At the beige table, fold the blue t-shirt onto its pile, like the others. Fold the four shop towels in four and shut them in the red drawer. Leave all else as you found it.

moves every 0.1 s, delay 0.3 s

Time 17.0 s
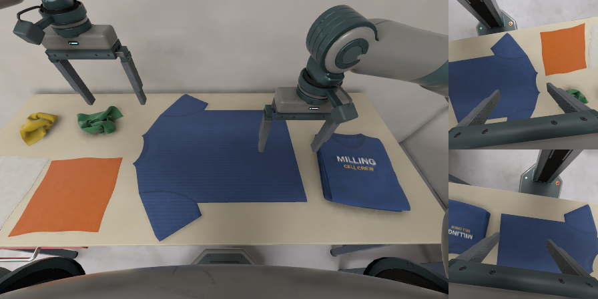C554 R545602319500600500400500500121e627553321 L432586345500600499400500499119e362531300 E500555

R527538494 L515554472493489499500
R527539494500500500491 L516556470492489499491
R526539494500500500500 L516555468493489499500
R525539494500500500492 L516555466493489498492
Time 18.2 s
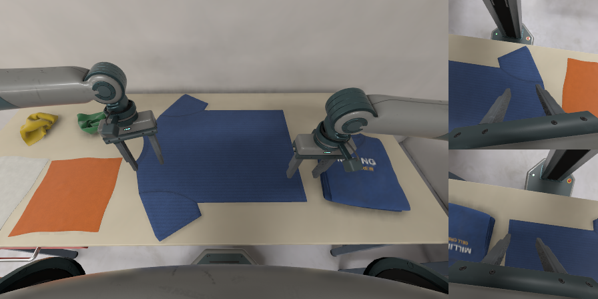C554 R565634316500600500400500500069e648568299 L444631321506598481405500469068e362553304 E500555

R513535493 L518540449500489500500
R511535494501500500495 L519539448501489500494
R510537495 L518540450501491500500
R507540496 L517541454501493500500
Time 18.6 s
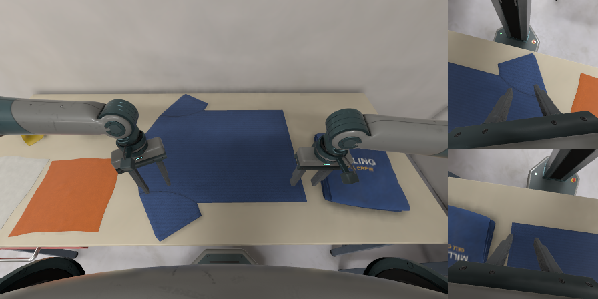C554 R569646314500600500400500500058e651573293 L450646308508598482409500458058e363563304 E500555

R505541497e498516495 L514541462502495500500e514540500
R502541498 L511539470503497501500
R500536499 L508533479
R500529499 L505525486503500501500
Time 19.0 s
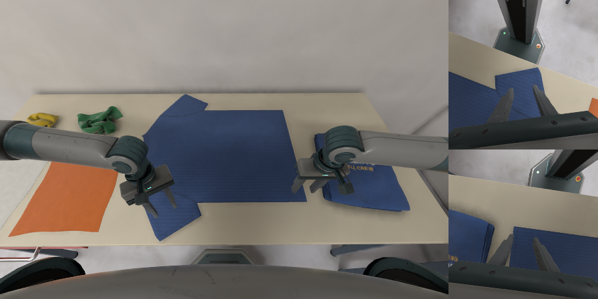C554 R572657313500600500400500500053e652578288 L455658294509598483414499449052e366575304 E500555

R500518499 L503516492
hold
hold
hold
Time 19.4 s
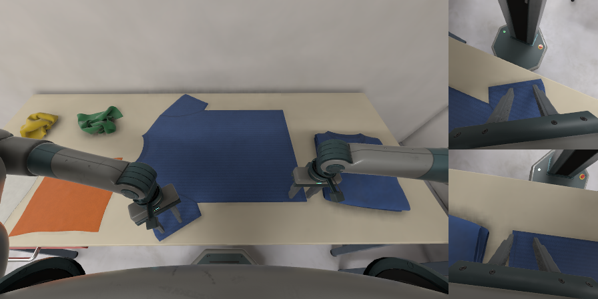C554 R573669313500600500400500500053e651582288 L458669286509599486415500447052e370586304 E500555

hold
hold
hold
L499499498
R499498499
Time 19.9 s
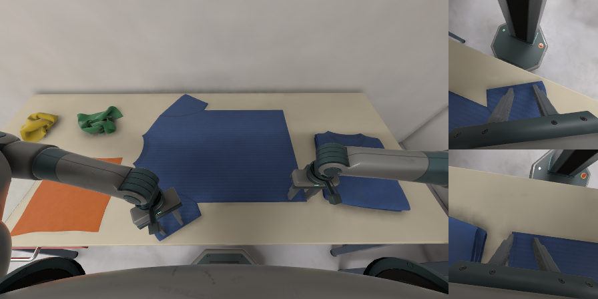C554 R573672313500600500400500500053e651583287 L458671285508599487415500447052e371588304 E500555

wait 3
R500499499
hold
hold
R498501499 L500501499
R496502499 L500503499
R495504499 L500504500499500500500
R495504499 L500504500
R496503498499499500500 L499503500
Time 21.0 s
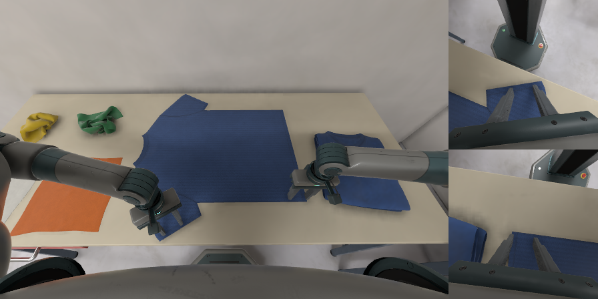C554 R573671313500600500400500500053e651583287 L458671285508599487415500447052e370588304 E500555

hold
hold
R500500499500500500500
hold
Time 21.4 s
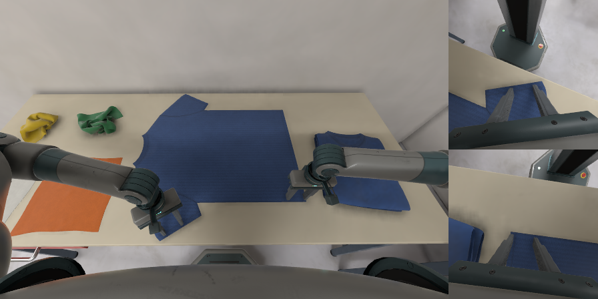C554 R571673313500600500400500499053e650585288 L458673285508599486415500447052e371588304 E500555

L500500499
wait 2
L500501499
R500500499
R500501499
L500502499
R499502499500500500490 L501502499500500500490
R497502499500500500490 L502502500500500500490
R496501499500500500490 L503501501500500500490
R495501499500500500494 L503501501500500500495
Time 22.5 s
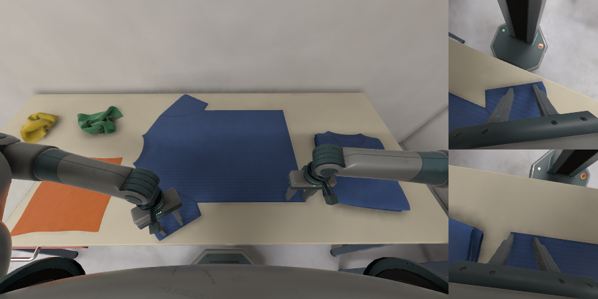C554 R571673313500600500400500499053e650585289 L458673285508599486415500447052e371588304 E500555

R494502499500500500490 L504502502500500500490
R494502499500500500492 L504502502
R494501499500500500490 L504501502500500500490
R495501499 L504501502500500500490
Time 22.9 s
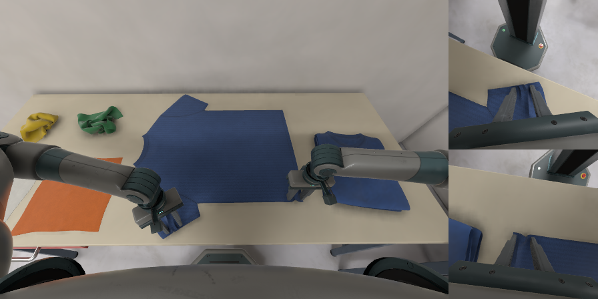C554 R570673313500600500400500499033e649585289 L459673286508599486415500447032e371589304 E500555

R495502499500500500494 L504502502500500500496
R495502499 L504501502
R495502498500500500493 L504501502500500500492
R494501498 L504502502
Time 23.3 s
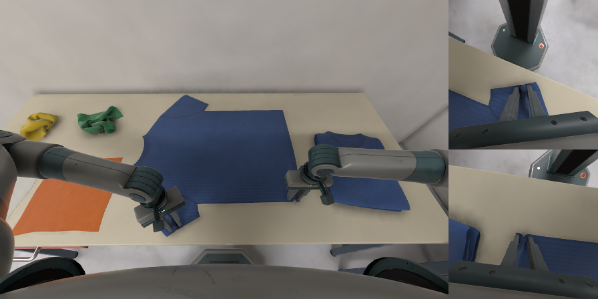C554 R569673313500600500400500499018e648586291 L460673287508599486415500447019e373589305 E500555

R494502499499500501495 L504502502500500500496
R494502499 L504501502
R494502499 L504501502
R494502499 L504502502
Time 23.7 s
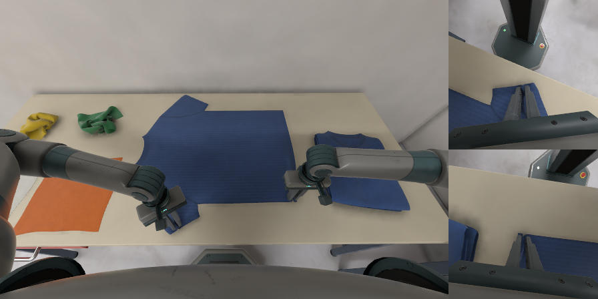C554 R568673313501600500400501499006e647587292 L462673287508599486415499447006e374589306 E500555

R495501499500500500500 L504502502
hold
R498502499 L502501501
hold
